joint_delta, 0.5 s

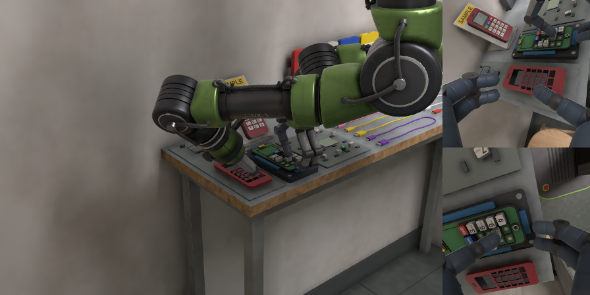R joints -57 1 83 -39 -72 -102, 358 86 25, 0 0 -100, -98 21 0, 39, tips 0 -28 128, 12 28 131, -12 28 130. L joints 33 -11 94 32 -110 -45, 396 221 84, 55 -66 -52, -80 -24 -54, 40, tips 0 29 130, 12 -28 131, -12 -28 131. Torso joints 775. Base. Camera -349 811 534, 72 -54 -42, -61 -79 -3

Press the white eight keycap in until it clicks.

R501505469498520515503t500497503i500500500m500500500 L500501500500499501500t500500500i500500500m500500500 T499 B500500500
